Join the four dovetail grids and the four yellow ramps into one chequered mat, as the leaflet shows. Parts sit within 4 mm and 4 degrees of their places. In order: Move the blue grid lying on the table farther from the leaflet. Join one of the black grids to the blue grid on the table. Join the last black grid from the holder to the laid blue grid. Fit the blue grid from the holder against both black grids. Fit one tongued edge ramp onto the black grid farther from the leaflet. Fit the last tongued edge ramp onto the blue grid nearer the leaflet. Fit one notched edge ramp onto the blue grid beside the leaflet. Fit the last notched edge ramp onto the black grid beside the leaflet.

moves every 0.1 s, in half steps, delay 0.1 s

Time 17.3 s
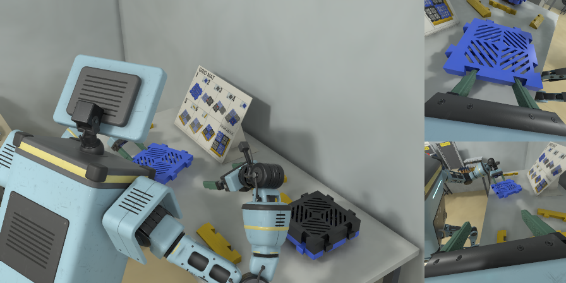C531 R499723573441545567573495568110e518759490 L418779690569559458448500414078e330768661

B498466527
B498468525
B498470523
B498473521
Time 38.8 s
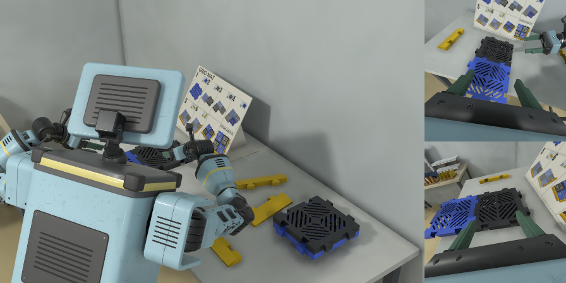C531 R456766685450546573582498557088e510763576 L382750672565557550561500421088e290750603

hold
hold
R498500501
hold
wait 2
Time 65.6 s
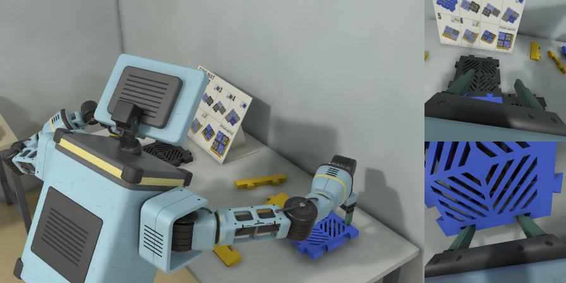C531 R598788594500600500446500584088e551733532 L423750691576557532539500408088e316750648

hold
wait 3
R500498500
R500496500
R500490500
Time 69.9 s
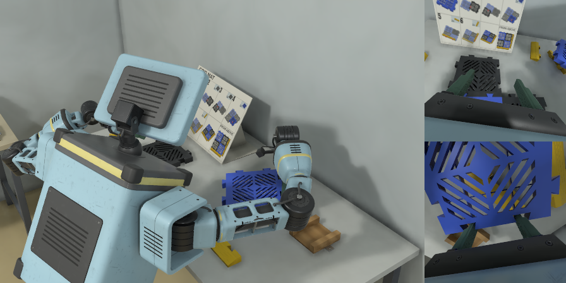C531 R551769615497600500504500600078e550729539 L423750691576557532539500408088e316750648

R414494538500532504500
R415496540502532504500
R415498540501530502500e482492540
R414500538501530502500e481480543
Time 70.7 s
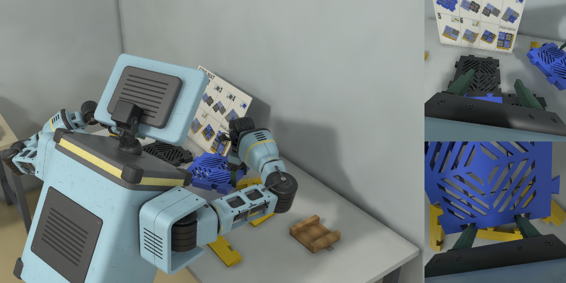C531 R514769632496600501550501587078e541728558 L423750691575558532539500408088e316750648

R416512538502530504500
R419514539501530502500
R421516538501530502500
R423520535503528503500
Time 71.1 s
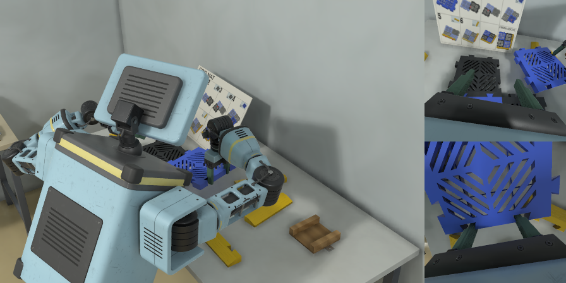C531 R496772640496600503569501573078e533730569 L423750691575557532539500408088e316750648

R431520531503524503500
R442520527501520502500
R453518522501516502500
R468514516503512501500
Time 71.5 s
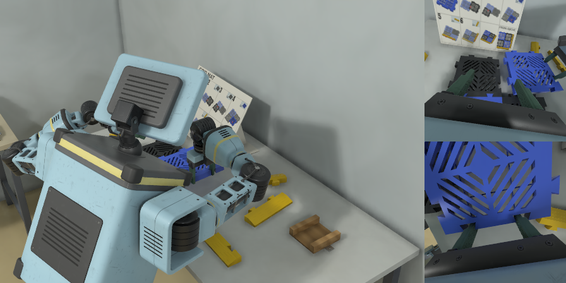C531 R482777646496600504581501559078e524732577 L423750691575557532539500408088e316750648

R478508509503508501500
R489504505
R494502502501502502500
R499500503503502501500
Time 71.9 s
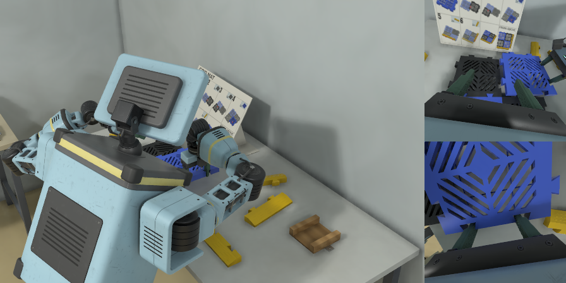C531 R478779648496600505583501555078e520733580 L423750691576557532539500408088e316750648

hold
hold
R500500500
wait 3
R500500500
R500504500
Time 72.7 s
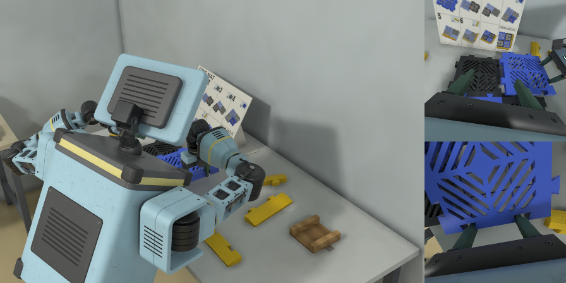C531 R478779648496600505584500554078e520734580 L423750691576557532539500408088e316750648

R501510502503500501500
R501516502504498500500
R501522502504498500500
R502524504504498500500
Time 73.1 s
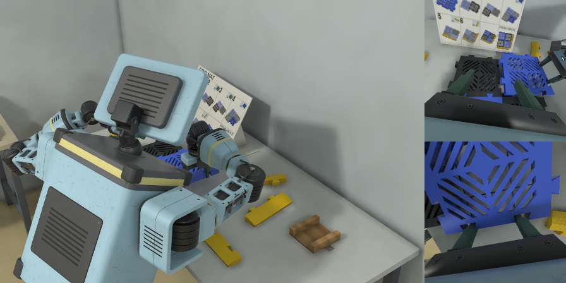C531 R478781649496600507584500555078e520735580 L423750691576557532539500408088e316750648

R502522504505500502500
R501520502504500500500
R501514502
R501506502503500501500
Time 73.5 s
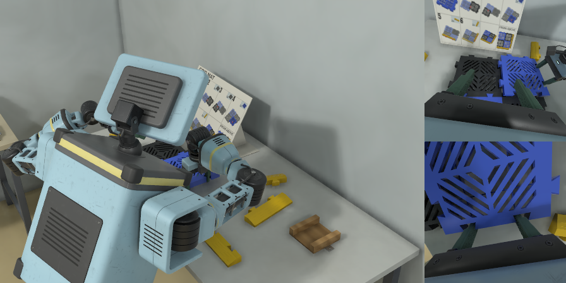C531 R478786649496600509583499555078e521738579 L423750691576557532539500408088e316750648

hold
R500498500
hold
hold
hold
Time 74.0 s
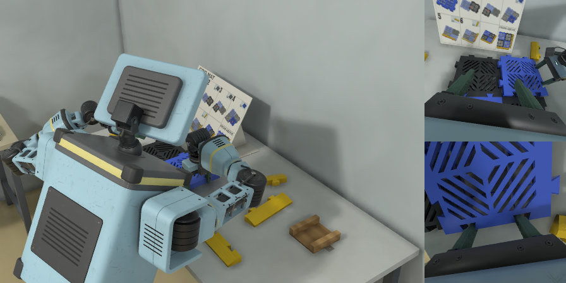C531 R479787649496599510583498555078e521738578 L423750691576557532539500408088e316750648

R500500500
R500502500
R500508500
R500510500
R500512500
R498510501
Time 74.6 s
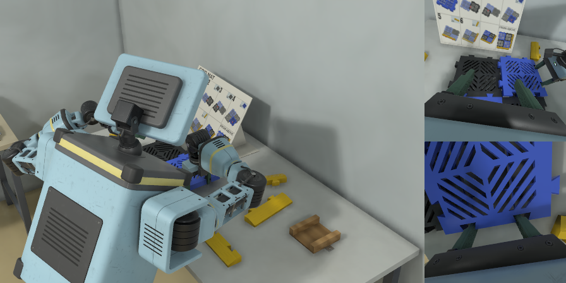C531 R479789649496599509583498555078e521739578 L423750691576557532539500408088e316750648

R500508500
R500504500
R500502500500500500500
hold
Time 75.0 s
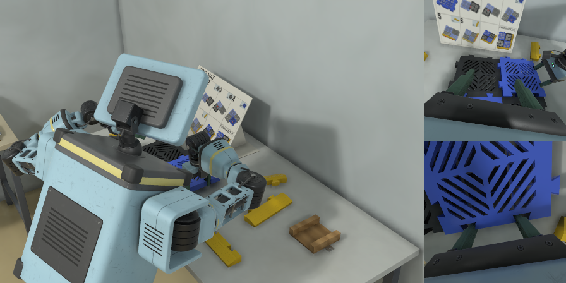C531 R478791649496599509583498555078e520740578 L423750691576557532539500408088e316750648

hold
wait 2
R500500500
R500504500
R498510501
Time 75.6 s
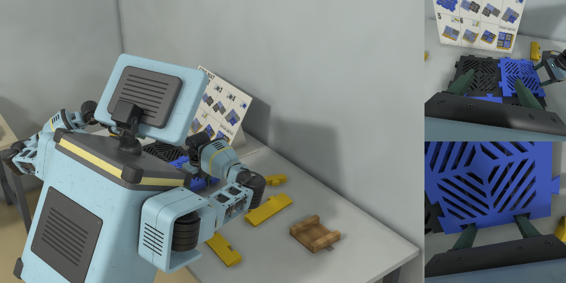C531 R478791649496599509583499555078e520740578 L423750691576557532539500408088e316750648

R499514503
R501512502
R500508500
hold
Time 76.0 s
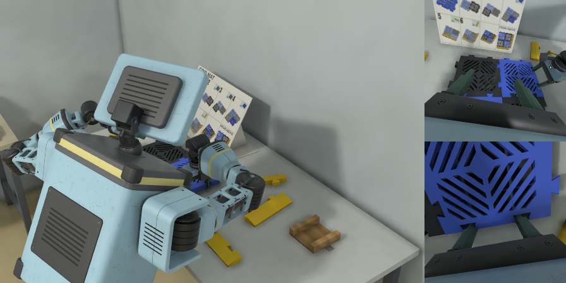C531 R478794649496599509583498555078e520742578 L423750691576557532539500408088e316750648

hold
hold
R500500500500500500510
hold
hold
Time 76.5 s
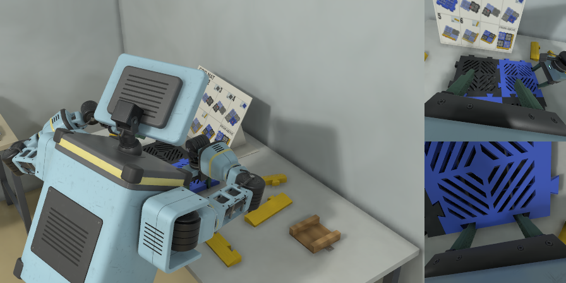C531 R478794649496600509583499555088e520742578 L423750691576557532539500408088e316750648

hold
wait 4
R500496500 L500500500500500500478
R500490500
R501476497
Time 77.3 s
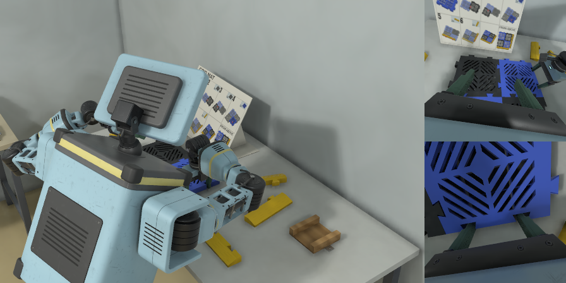C531 R478794649496599509583499555088e520742578 L423750691576557532539500408085e316750648

R506464493
R515456485503500501500
R528458473503502503500
R549468456504506505500
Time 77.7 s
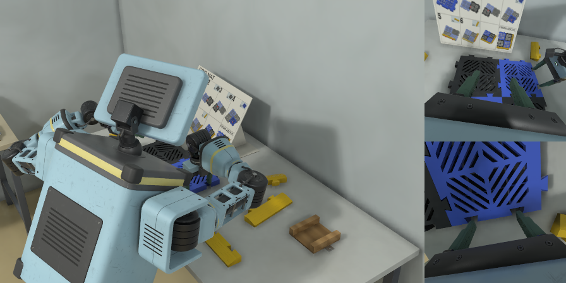C531 R480787648495599510583498555088e523739577 L423750691576557532539500408066e316750648

R564478440506510504500
R573482432511512506500
R576482429512514508500
R577482426515518509500
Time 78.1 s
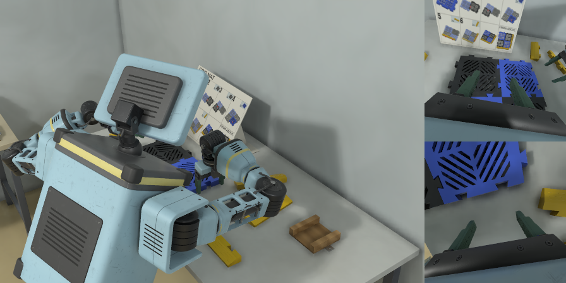C531 R492781636493598516587498550088e536738563 L423750691576557531539500408066e316750648

R575480427517520508500
R574476428518522507500
R571474427519524509500
R571472427523524508500
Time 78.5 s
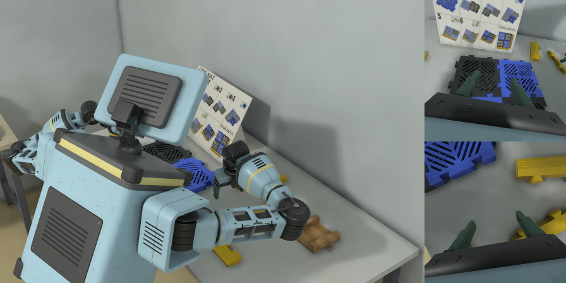C531 R509777621490595530593498536088e549740537 L423750691576557531539500408066e316750648

R571470427525524507500
R569468427525526507500
R569466427524528505500e491476361
R567464428525526502500e479464363
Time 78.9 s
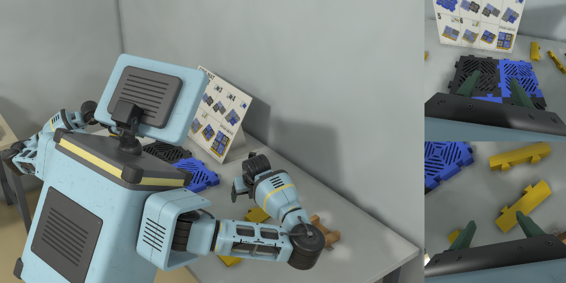C531 R524770605492587548598499518088e552739507 L423750691576557531539500408066e316750648

R567462428527526502500e466456362
R569462427527528502500
R571460427526528500500
R571458427525526498500
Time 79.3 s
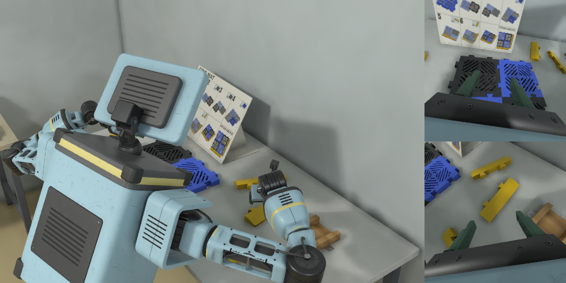C531 R539762589502576565600500497088e546730478 L423749691576557532539500408066e316750648

R570458429525526498500
R566460435523524497500
R556466442520520496500e438456441
R538476462514514496500e459476465
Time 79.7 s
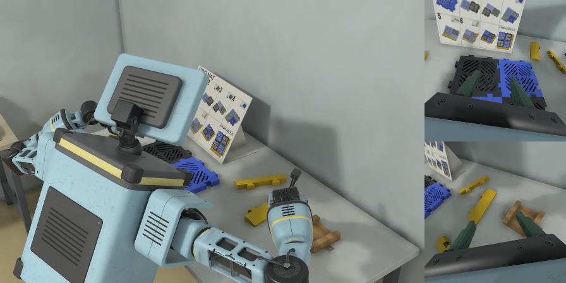C531 R554753574517563576597500478088e532717456 L423750691576557532539500408066e316750648

R522488480e480488484
R509496492502502499500e492498492
Re497500497
hold
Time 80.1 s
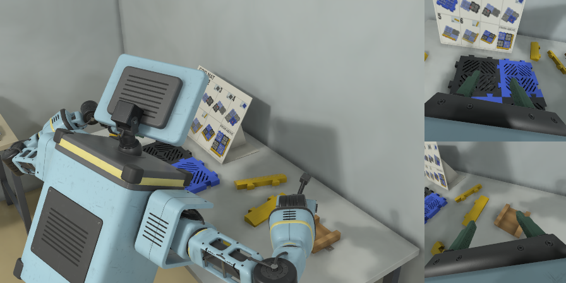C531 R560749568523558578596500471088e526713451 L423749691576557532539500408066e316750648

hold
hold
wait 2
L501502502
L503504503497498499500
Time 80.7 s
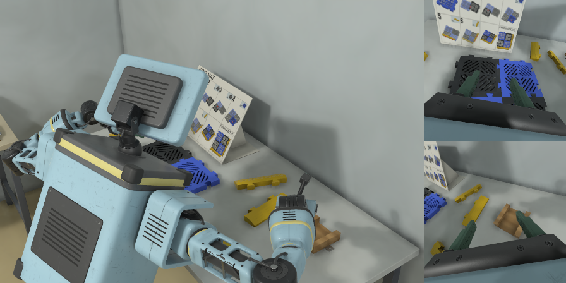C531 R560750568523557579596500471088e526713451 L423750691576557532539500408066e316750648

L506504504497498497500e504508500
L508506503494498496500e510514502
L510510504491498495500
L514512507491498493500e512520503
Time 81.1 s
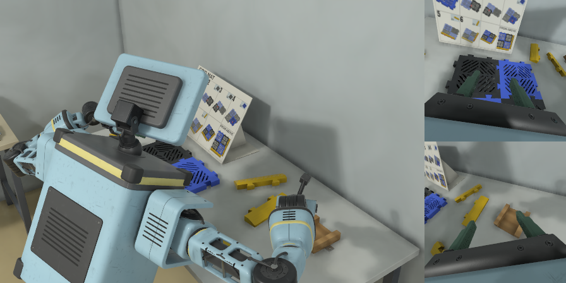C531 R560750568523557579596500471088e526713451 L425751692576557531540496408066e318751649

L517514508490496491500e519528503
L523518508487496490500e519528505
L528518505487496490500e523524508
L533518506485498491500e526526511
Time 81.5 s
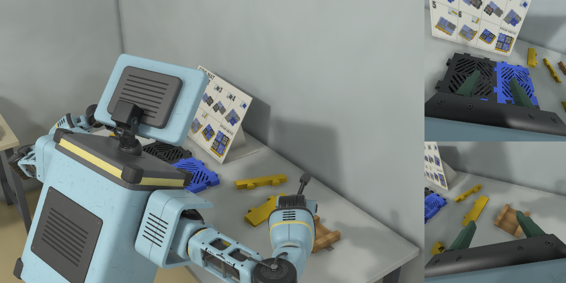C531 R560750568523557579596500471088e526713451 L429754694579554528542485410066e321756650

L538520503485498491500e531528513
L546522500485500489500e536530513
L552520495483500490500e541528515
L558520493483502490500
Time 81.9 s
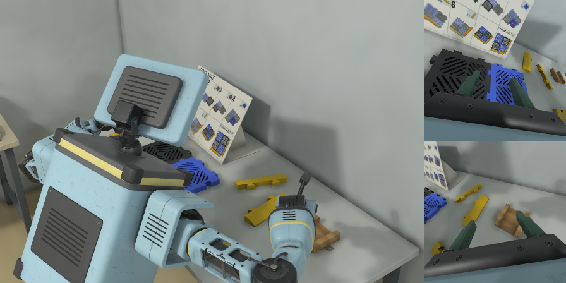C531 R560750568523557578596500471088e526713451 L438759694583551523541472413066e327762652

L565518490483504492500
L572518485483504492500e553520523
L578516480486506493500e556514524
L582514474487508495500e561510526
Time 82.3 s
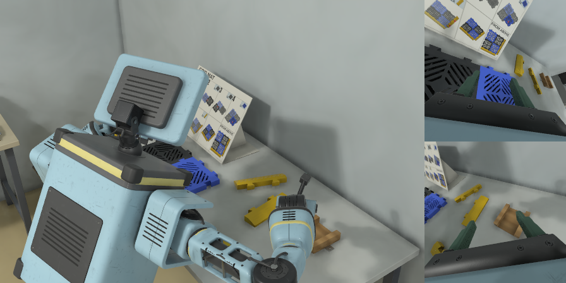C531 R560750568523557578596500471088e526713451 L452763692586548514537459417066e338767657

L586510468487508495500e566506527
L589508464488508497500e568502528
L591504464490508498500e573496528
L595500462492508497500e577490528
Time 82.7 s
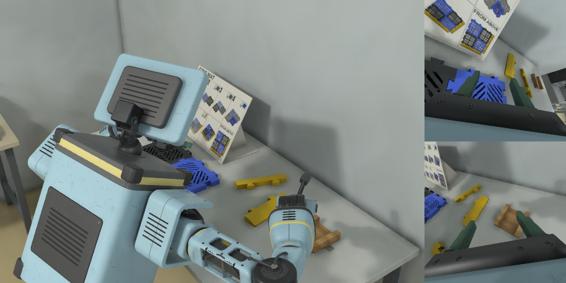C531 R560750568523557578596500471088e526713451 L471765685589546505530450419066e352768663

L597496461495508498500e579484527
L596494459497508499500e581478527
L591492457500508500500e578470526
L585492455501508502500e577464522
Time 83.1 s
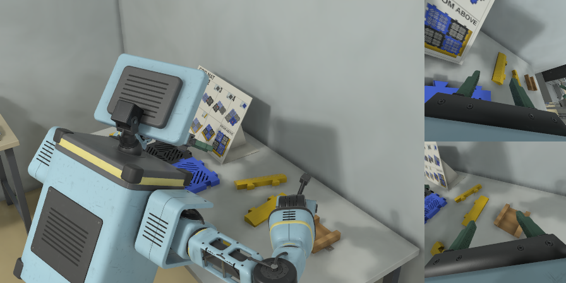C531 R560750568523557578596500471088e526713451 L495765676589545497524447419066e374763670

L580492458504508505500e573458519
L574494460508508503500e570454516
L569494462510506504500e565450514
L560494468512506503500e561448511
